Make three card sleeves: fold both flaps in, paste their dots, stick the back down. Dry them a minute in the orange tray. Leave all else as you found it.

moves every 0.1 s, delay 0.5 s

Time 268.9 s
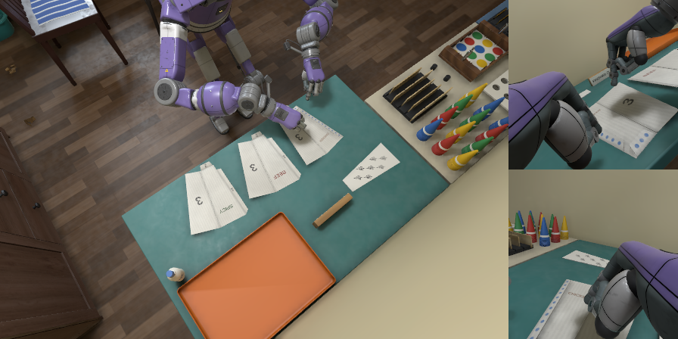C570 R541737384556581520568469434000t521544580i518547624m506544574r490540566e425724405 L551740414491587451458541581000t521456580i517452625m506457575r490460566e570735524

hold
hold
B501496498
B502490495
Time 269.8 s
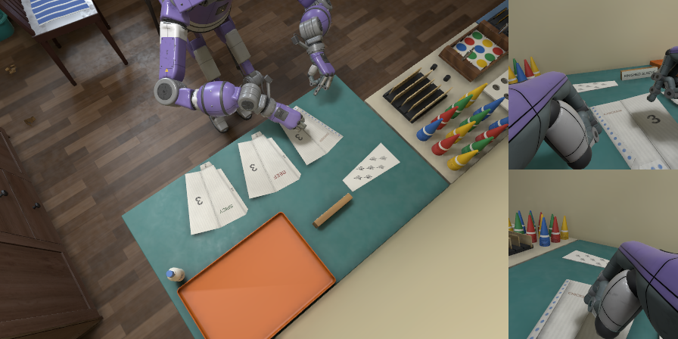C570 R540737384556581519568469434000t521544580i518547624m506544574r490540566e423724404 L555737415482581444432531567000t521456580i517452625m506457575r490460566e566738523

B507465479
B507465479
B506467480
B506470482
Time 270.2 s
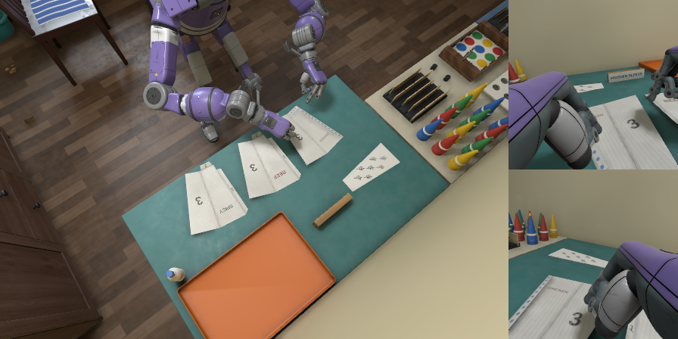C570 R527737373557581517565469431000t521544580i518547624m506544574r490540566e411724397 L544737403479581445435531569000t521456580i517452625m506457575r490460566e559738510

B505475485
B504480488
B503486492
B502493496
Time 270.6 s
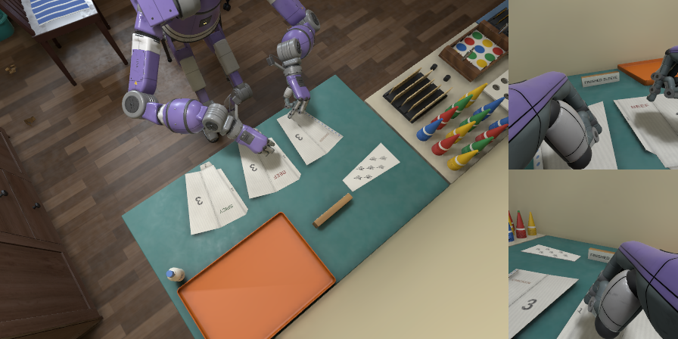C570 R508737357558581514561469427000t521544580i518547624m506544574r490540566e393724389 L526737387476581446439531573000t521456580i517452625m506457575r490460566e548738492

L501500501
hold
hold
hold
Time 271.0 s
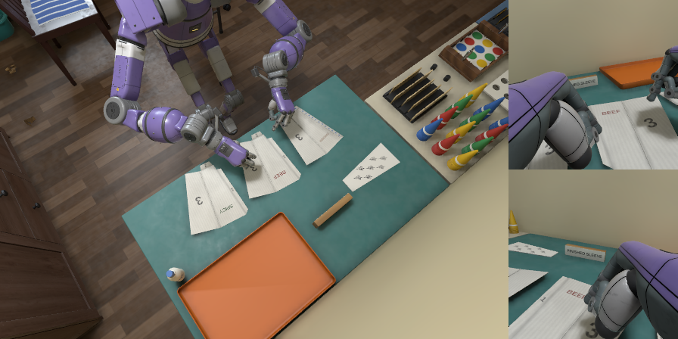C570 R494737348558581511558469424000t521544580i518547624m506544574r490540566e383724385 L514737376474581447442531576000t521456580i517452625m506457575r490460566e541738482

hold
hold
R519509500500504500500 L515510494500504500500
R538518500500508500500 L530520488500508500500
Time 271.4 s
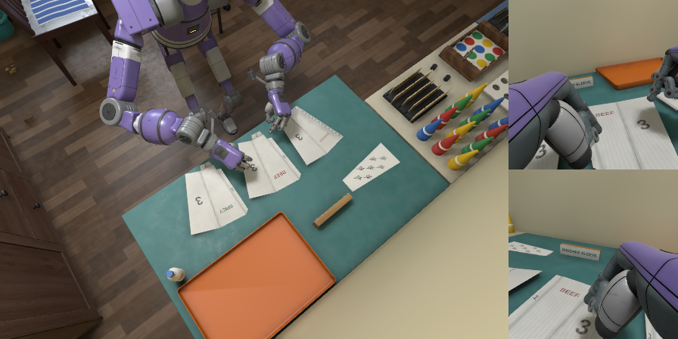C570 R493737347558581511557469424000t521544580i518547624m506544574r490540566e382724385 L513737376474581447443531576000t521456580i517452625m506457575r490460566e541738482

R548524501500509500500 L537525486500510501500
R543524501500509500500 L532524487499509501500
R527525502500506500500 L520523491
R511524502 L508521496
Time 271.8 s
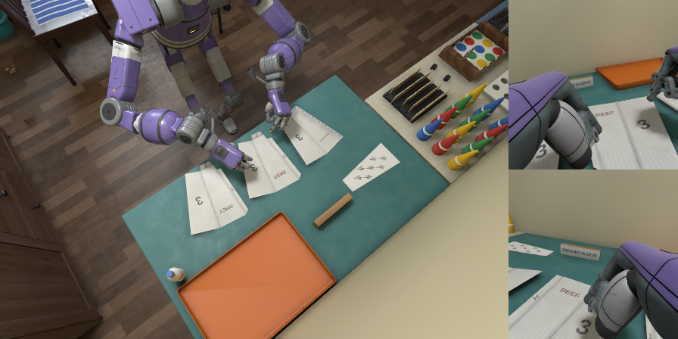C570 R494737347558581511557469424000t521544580i518547624m506544574r490540566e385725385 L513737375473581448443531576000t521456580i517452625m506457575r490460566e541737483

R502516501 L499513499
hold
L500501500
hold
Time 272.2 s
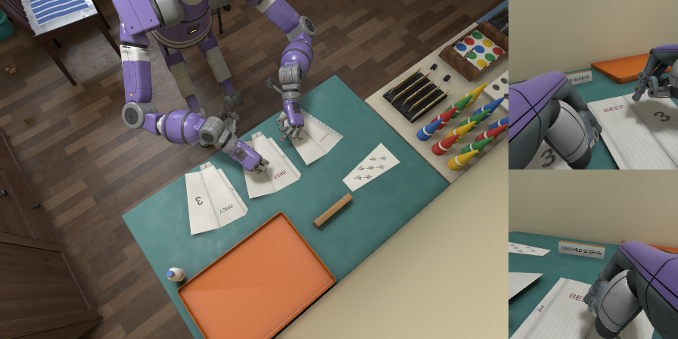C570 R512746347559580504547469418000t521544580i518547624m506544574r490540566e402733389 L526747370467581451453531583000t521456580i517452625m506457575r490460566e546733486

R499501500 L500501500
R499508501 L499505499
R499515502 L497509498
R500513502 L496508498
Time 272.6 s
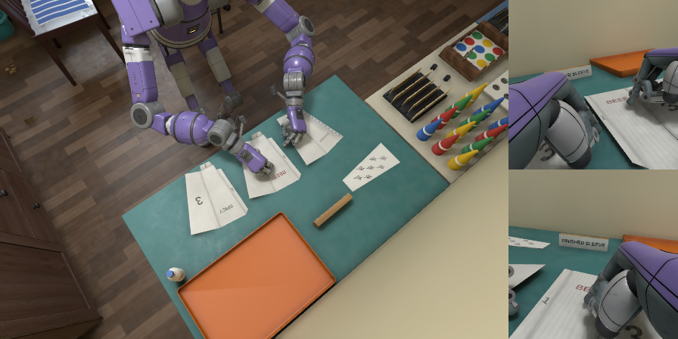C570 R513752347559580503547469417000t521544580i518547624m506544574r490540566e403735390 L527752369466580451453531583000t521456580i517452625m506457575r490460566e545734486

L496503497
Ri499501500 L497502496i500501500
L496501496
Ri499502501 L496499496
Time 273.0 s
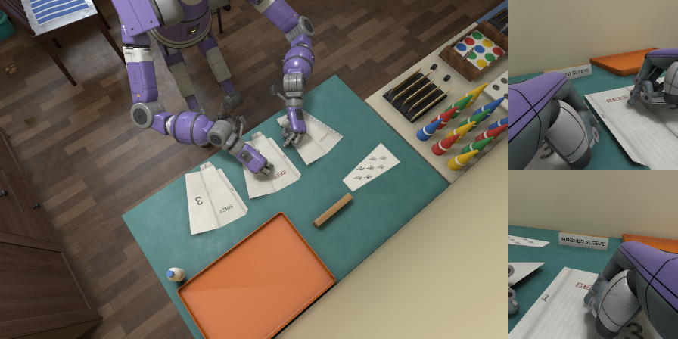C570 R513754347560580503546468417000t521544580i518547624m506544574r490540566e402736391 L526754369466581451453531583000t521456580i517452625m506457575r490460566e544735486

Ri499501500 L496497496
Ri499502501 L495495495
L494496495
Ri499502501 L493498494
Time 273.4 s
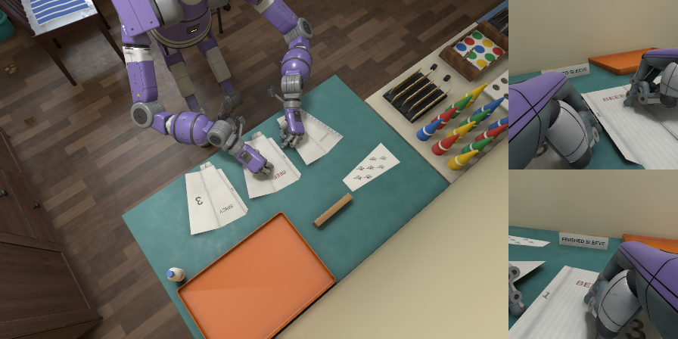C570 R513754348560580503546468417000t521544580i517547624m506544574r490540566e402737391 L524754368467580451453531583000t521456580i517452625m506457575r490460566e543736485

Ri499501500 L493500494
L492502494i500498501
L493505494
Ri499501500 L495513496
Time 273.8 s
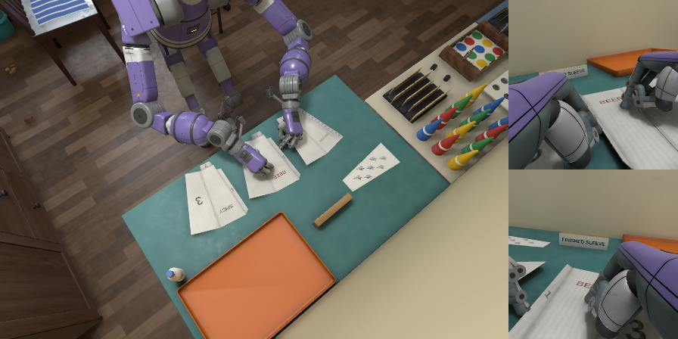C570 R513754348560580503546468417000t521544580i517548625m506544574r490540566e402737391 L522752366467581451453531583000t521456580i517453624m506457575r490460566e542737483

L498519498e497504501
L499518499
Ri499501500 Li499498501
Ri499501500 Li499497501
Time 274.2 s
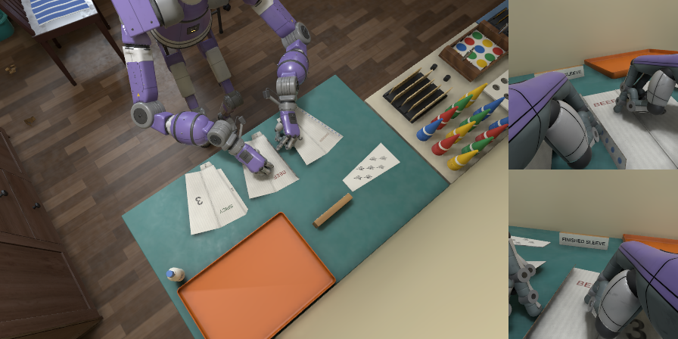C570 R513754348560580503546468417000t521544580i517547624m506544574r490540566e402737391 L520753364467581451453531583000t521456580i517453624m506457575r490460566e540738480

hold
Li499496501
Ri499502501
hold
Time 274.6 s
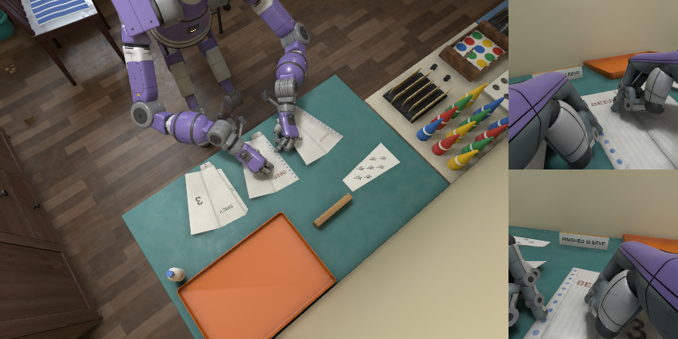C570 R513754348560580503546468417000t521544580i517548624m506544574r490540566e402737391 L519753364467579449453533582000t521456580i518454624m506457575r490460566e540738481

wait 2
R501501498 L499504500
R502494497e501493494 L498493501503502498500
R502493497i500501500 L494486507501510489500i498496501
Ri500499500 L489482515498518479500i499496501
R499498501 L484486520498523473500i500498501
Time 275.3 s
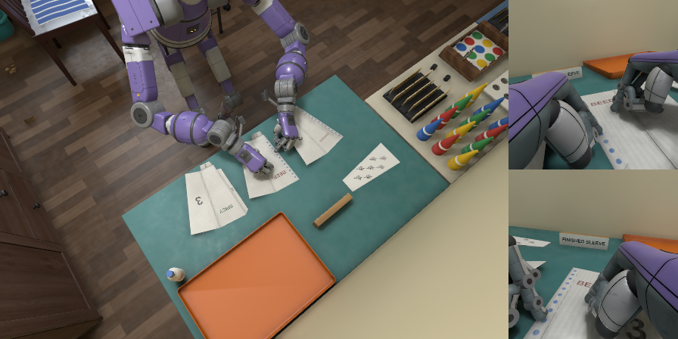C570 R513754348560580503546468417000t521544580i517549625m506544574r490540566e402737391 L519754364467579449453533582000t521456580i518454624m506457575r490460566e540739481

L481489521498526472500
L476493525498527471500i500499500
L472496530498526471500i500501500
L468499532498526471500
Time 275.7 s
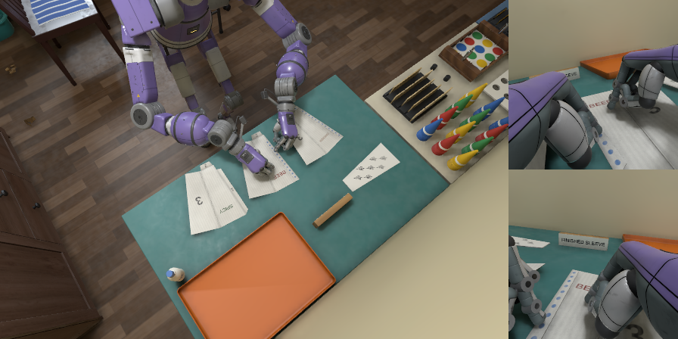C570 R513752347559580503547469417000t521544580i517548624m506544574r490540566e403735390 L517750366471583453465536586000t521456580i517452624m506457575r490460566e545734481

L467501530498526471500
L473509519498526472500
L479515509498524474500
L488512503499516483500e502492490
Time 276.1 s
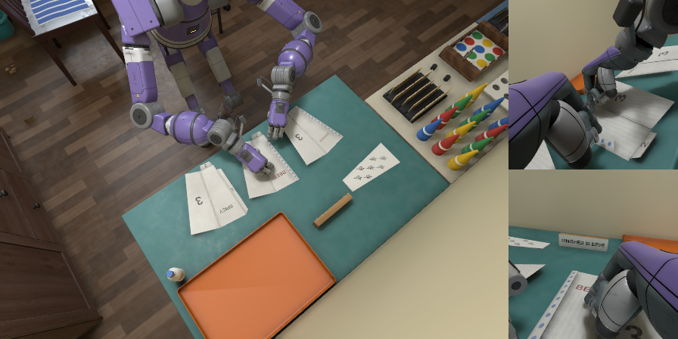C570 R513752347559580503547469417000t521544580i517548624m506544574r490540566e402735390 L509747376491590457514544589000t521456580i517452625m506457575r490460566e552724485

L496505501e502494495
hold
hold
R500508501 L502506496
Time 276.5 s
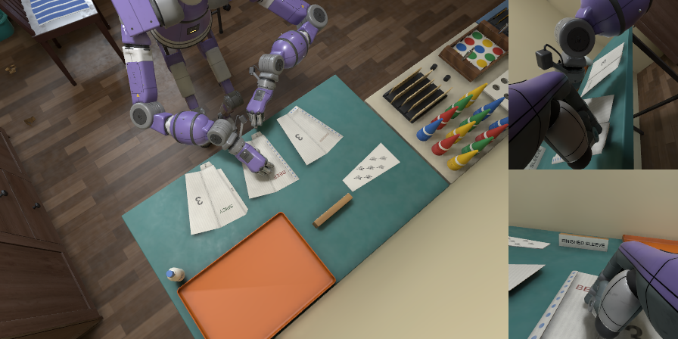C570 R513752347559580503547469417000t521544580i517548624m506544574r490540566e402735390 L498748386513587453561530573000t521456580i517452625m506457575r490460566e554720483

R500515501 L504511493
R500513501 L504510493
L504504495
R500510501 L504502495
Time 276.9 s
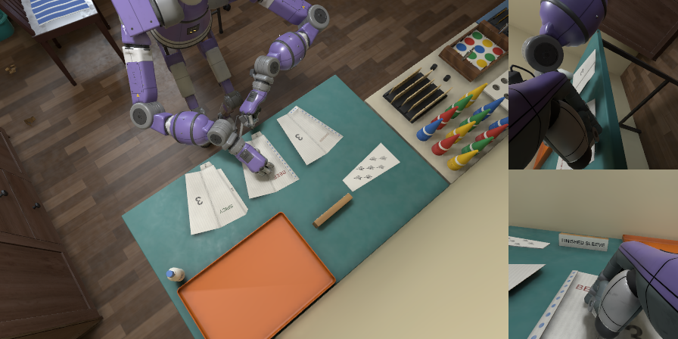C570 R513752347559580503547469417000t521544580i517548624m506544574r490540566e402735390 L496751387517586451571524566000t521456580i517452625m506457575r490460566e555718482

L504501495
L504499495
L503496495
L503495493
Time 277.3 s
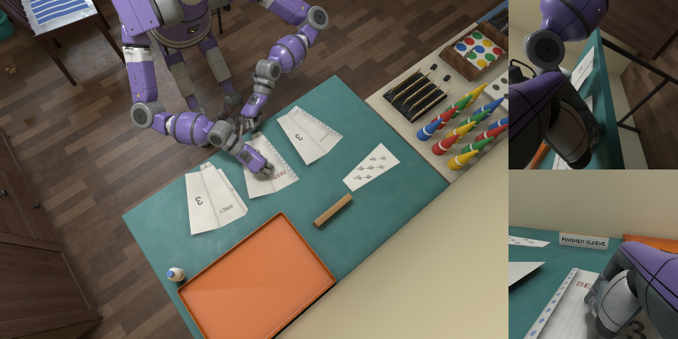C570 R513754348560580503546468417000t521544580i517548624m506544574r490540566e402736391 L497753384516586451571525566000t521456580i517452624m506457575r490460566e554719481

L504496492
L505498491
L506500491
L506502491
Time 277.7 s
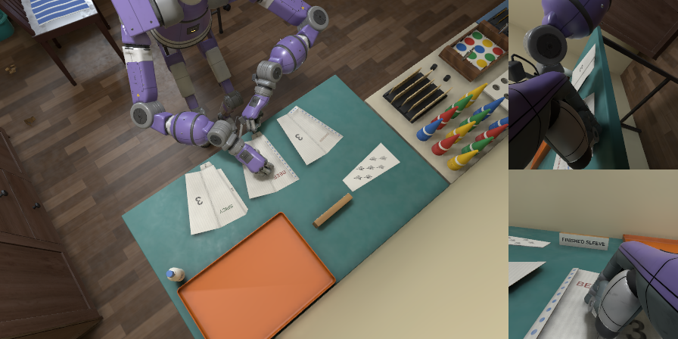C570 R513754348560580503546468417000t521544580i517548625m506544574r490540566e402736391 L499753383516586451571524567000t521456580i517452624m506457575r490460566e554718480

L505504492
L503512495
L502518498
L501517500
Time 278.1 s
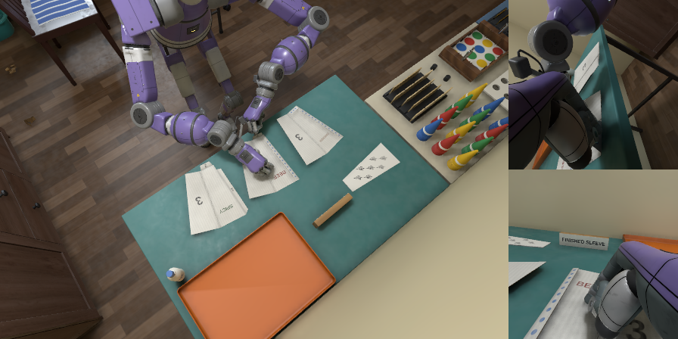C570 R513754348560580503546468417000t521544580i517548625m506544574r490540566e402736391 L500751380517586451571524567000t521456580i517453624m506457575r490460566e554717478

hold
hold
hold
hold
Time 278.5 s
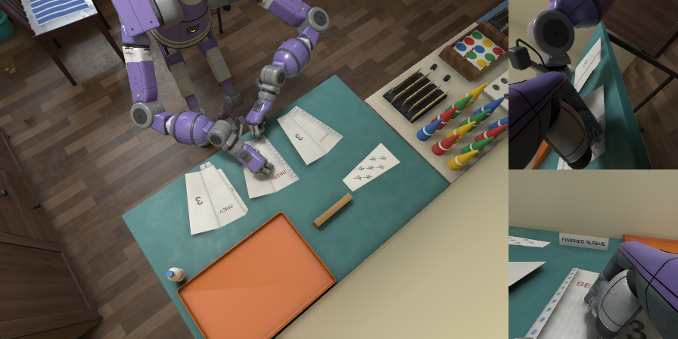C570 R513754348560580503546468417000t521544580i517548625m506544574r490540566e402736391 L501753377516585450571525566000t521456580i518454624m506457575r490460566e554718477

Ri500498499 Li499497501
hold
Ri500497499
Ri500500499 Li499496501
Ri500499500
Ri500498499 Li499495501
Ri500502500
